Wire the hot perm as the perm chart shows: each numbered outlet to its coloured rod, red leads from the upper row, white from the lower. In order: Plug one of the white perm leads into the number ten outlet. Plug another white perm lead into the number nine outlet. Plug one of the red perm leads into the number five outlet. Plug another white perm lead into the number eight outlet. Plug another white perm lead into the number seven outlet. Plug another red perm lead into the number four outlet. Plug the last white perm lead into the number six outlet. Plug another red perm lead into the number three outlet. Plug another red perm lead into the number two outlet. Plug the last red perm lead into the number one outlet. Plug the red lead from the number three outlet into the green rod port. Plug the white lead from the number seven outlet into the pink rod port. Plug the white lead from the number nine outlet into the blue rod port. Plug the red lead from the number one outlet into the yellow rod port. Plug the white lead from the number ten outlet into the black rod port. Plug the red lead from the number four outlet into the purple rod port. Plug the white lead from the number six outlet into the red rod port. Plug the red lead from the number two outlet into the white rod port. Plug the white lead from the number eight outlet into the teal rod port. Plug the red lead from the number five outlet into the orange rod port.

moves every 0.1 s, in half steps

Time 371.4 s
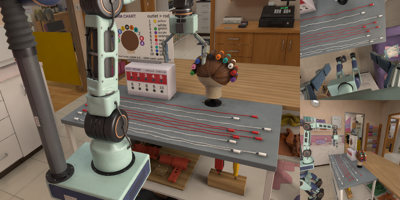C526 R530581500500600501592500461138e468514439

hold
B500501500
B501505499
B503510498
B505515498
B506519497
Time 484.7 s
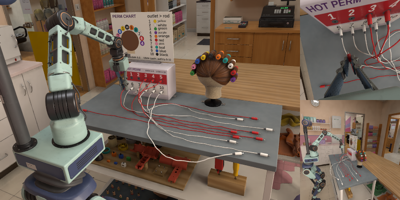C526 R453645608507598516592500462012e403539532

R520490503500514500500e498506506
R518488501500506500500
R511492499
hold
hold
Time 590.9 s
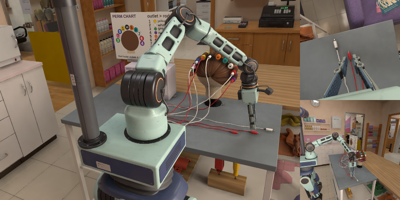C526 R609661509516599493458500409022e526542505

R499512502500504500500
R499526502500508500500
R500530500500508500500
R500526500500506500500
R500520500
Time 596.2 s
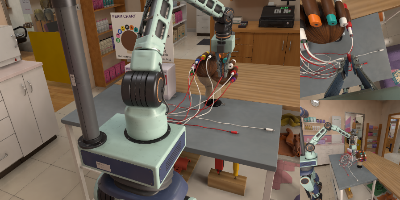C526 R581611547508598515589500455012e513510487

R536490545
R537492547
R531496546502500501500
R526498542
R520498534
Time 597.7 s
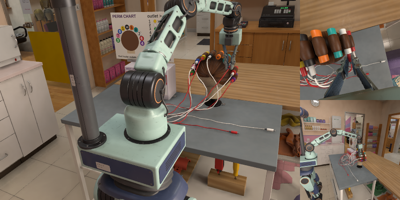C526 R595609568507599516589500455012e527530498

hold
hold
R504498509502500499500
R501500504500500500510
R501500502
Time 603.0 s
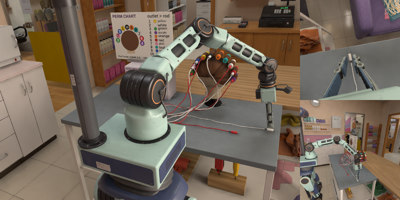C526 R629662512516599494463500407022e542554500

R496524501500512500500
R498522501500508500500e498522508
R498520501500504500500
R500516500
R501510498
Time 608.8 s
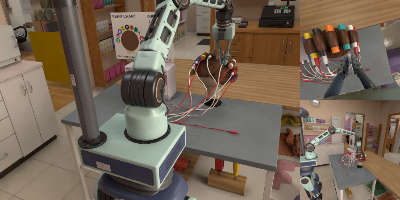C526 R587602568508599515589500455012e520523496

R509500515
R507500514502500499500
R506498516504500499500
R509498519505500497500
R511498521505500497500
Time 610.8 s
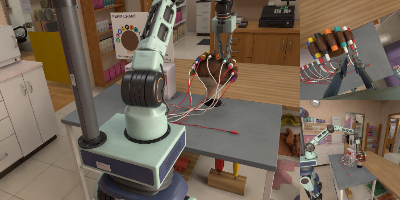C526 R586593562510598515580501440022e516517493

R494530436498538499500
R497548439498538501500
R498552444498538499500
R500554446498536499500
R499558448498536499500
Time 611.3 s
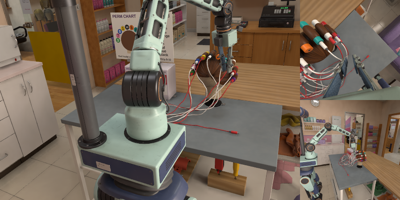C526 R585606546515598510554500416022e508511489

R501558451498538499500
R501560451500538500500
R502560453500536500500
R502562453498536499500
R500564454498538501500
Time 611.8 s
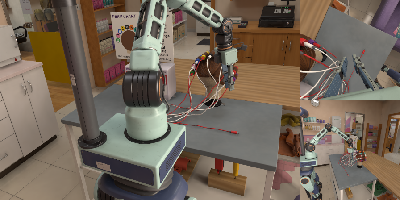C526 R586622534517598505525500403022e506513492

R501562457500536500500e496524524
R503562455500536500500
R501564457500536500500
R503566457498538499500
R501566459498538499500
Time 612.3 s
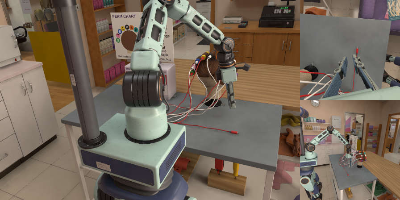C526 R586641521517598497486500401022e507520499

R502566461500538500500
R501566465500536500500
R501560471500530500500
R500554477500524500500
R500544485500514500500
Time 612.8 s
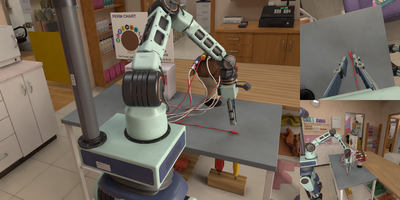C526 R587658513515599493458500409022e511530504

R500534492500506500500
R501516496
R500504500
hold
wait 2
R498512499500502500500
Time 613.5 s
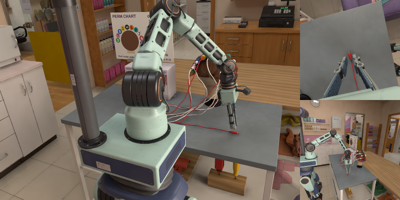C526 R587661512515599492457500410022e513533505

R496526499
R498530499500502500500
R500526500500502500500
R498520501
R498516499
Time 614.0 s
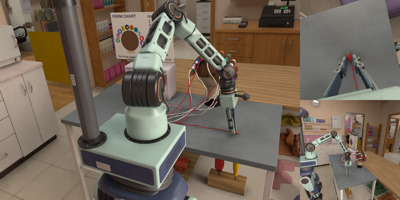C526 R586668512515599492455500411022e515537507

R500512500
R502510501
hold
hold
R501506498500502500490
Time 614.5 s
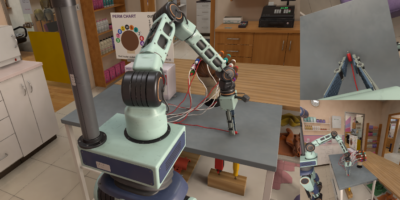C526 R586669512515599492455500411021e515538507

R501506498500502500490
R501506498500500500490
R499504498498500499484
R499504498e492508506
Re495508505
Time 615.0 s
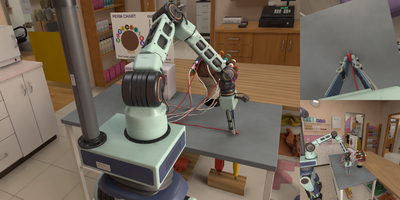C526 R587669512516598492455500411012e515538508

hold
hold
hold
R498478499500492500500
R497450503500484500500
R497434510500476500500
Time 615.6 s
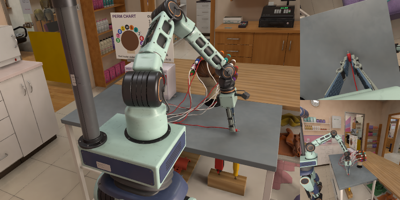C526 R586664513516598494460501408012e514534506

R494436513499468502500
R493440519500464500500
R491442520500464500500
R487442526498464499500
R486444529498464499500e478466480
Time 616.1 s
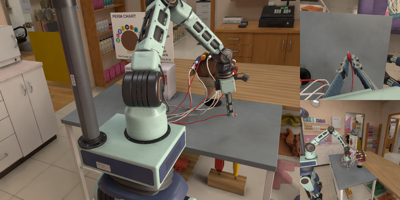C526 R584649517518598499488501401012e509521498

R487444532500462500500e481468478
R487446534500462500500
R485448535499464502500
R482450537500464500500
R482450539500464500500
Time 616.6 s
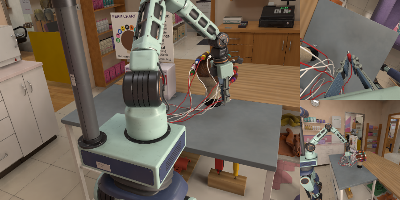C526 R580634526517598504524500403012e505512492

R481454541500464500500
R481454542499462502500
R481454542500464500500
R481454542502464501500
R478456544500462500500
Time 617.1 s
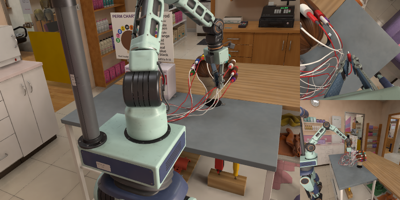C526 R574620538514598510559500419012e503507486

R481458542500464500500
R480456544500464500500
R481456541499464502500
R482456539501464502500
R485460533502470501500
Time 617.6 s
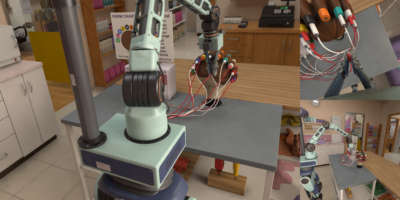C526 R568608550510598514583500444012e504505483

R487466526500476500500
R491470518500484500500
R495474511
R499484504500498500500
hold
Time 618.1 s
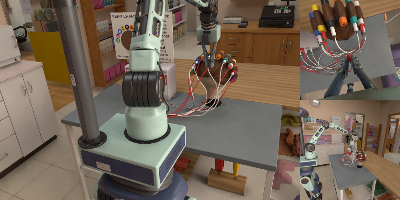C526 R566600554508598516589500455012e504504482

hold
hold
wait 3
R519494524
R540488546
R545492557499500502500
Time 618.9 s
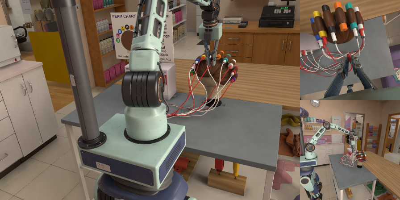C526 R569599557508598515589499455012e507508486

R539494558
R530496549
R521498539
R513500528
R509500519
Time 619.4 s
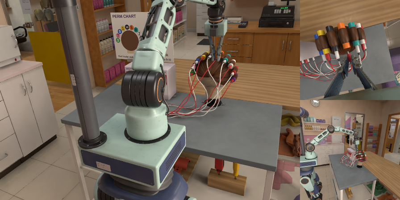C526 R578598571508599515589500455012e516519495

R509500515
R509500515502500501500
R507500514502500499500
R508498517505500497500
R509498519
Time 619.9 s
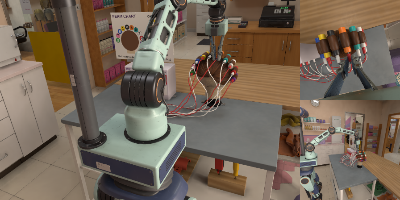C526 R579598574508598516589500455012e518523497

R511498521
R511498520505500497500
hold
hold
R504498507502500499500
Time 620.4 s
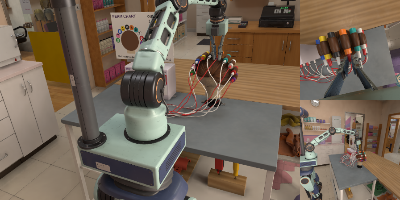C526 R580598575508598516589500455012e519524498

R501500502500500500510e491498502
Re491500502
hold
R501498498
hold
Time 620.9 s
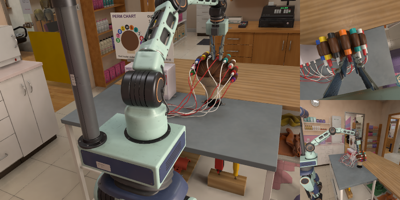C526 R580598576508598516589500455022e518524498

hold
hold
R495474488
R488448476
R475434452
R464444433
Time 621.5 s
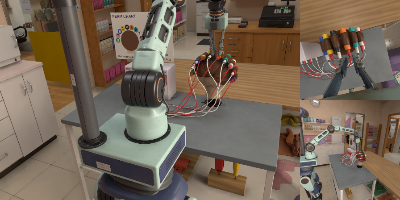C526 R577589570508598516589500455022e514516493

R457462418
R455480414498500499529
R461494419
R467500436498500499540
R477502455498500499540
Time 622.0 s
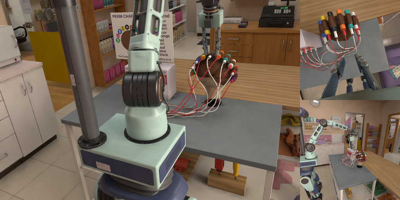C526 R567584549508598517589500455046e503498474

R483502469498500501534
R492500483
hold
hold
hold
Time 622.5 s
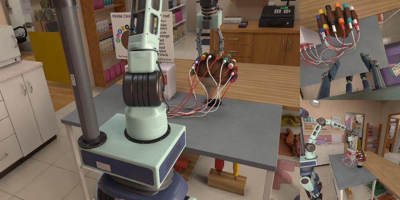C526 R565584544508598516589500455080e501496471

hold
hold
hold
hold
hold
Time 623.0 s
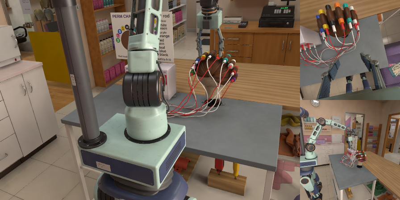C526 R565584544508598516589500455080e501496471

hold
hold
hold
hold
hold
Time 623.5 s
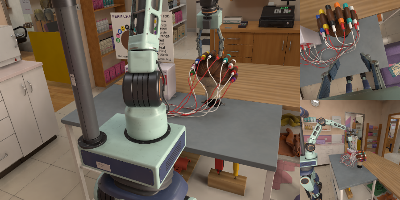C526 R565584544508598516589500455080e502496471

done
